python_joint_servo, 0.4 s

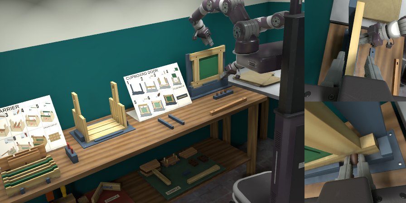R joints -13 91 1 69 -29 -32 39, 626 3 95, 63 41 -66, 24 -91 -33, 14. L joints 4 44 32 43 -143 -60 82, 621 112 362, 15 -52 -84, -97 -26 -1, 42. Torso joints 871. Base. Camera -1279 1091 832, 89 -25 -38, -30 -95 -9
right.servo_j([-0.231, 1.596, 0.011, 1.209, -0.511, -0.551, 0.673])
right.gripper.move(0.014)
left.servo_j([0.071, 0.767, 0.560, 0.747, -2.489, -1.042, 1.428])
left.gripper.move(0.042)
torso.move(0.871)
base.move(0.000, 0.000, 0.000)

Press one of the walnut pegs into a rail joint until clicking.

right.servo_j([-0.231, 1.600, 0.007, 1.202, -0.517, -0.544, 0.680])
right.gripper.move(0.032)
left.servo_j([0.071, 0.766, 0.561, 0.748, -2.489, -1.041, 1.427])
